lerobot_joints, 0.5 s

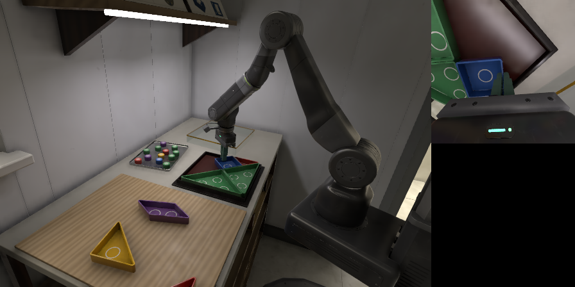R joints -8 47 89 1 44 -61, 557 4 36, -1 1 -100, 93 -37 -1, 3. Torso joints 469. Base. Camera -76 727 548, 63 -66 -42, -71 -71 6
{"j1.pos": -7.8, "j2.pos": 47.4, "j3.pos": 89.2, "j4.pos": 0.5, "j5.pos": 43.7, "j6.pos": -60.8, "grip.pos": 3, "t1.pos": 468.7, "forward.pos": 0.0, "left.pos": 0.0, "turn_left.pos": 0.0}

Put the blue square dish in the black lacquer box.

{"j1.pos": -7.8, "j2.pos": 47.7, "j3.pos": 89.3, "j4.pos": 0.3, "j5.pos": 43.3, "j6.pos": -60.7, "grip.pos": 15, "t1.pos": 468.7, "forward.pos": -0.2, "left.pos": -0.2, "turn_left.pos": 0.0}
